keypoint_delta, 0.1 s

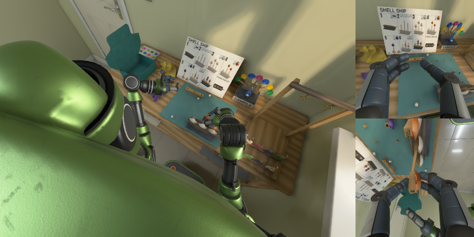R 158 591 299, -31 84 45, -58 20 -79, 16, tips 0 -17 145, 12 16 147, -12 16 146. L -17 541 486, 61 46 65, 73 0 -68, 21, tips 0 20 145, 12 -19 147, -12 -18 147. Base. Camera 1605, 0 90 44, 100 0 0

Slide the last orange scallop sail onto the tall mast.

R498502507495511476512503499t500512496i500489496m500491497 L500500500t500500500i500500500m500500500 B500500500
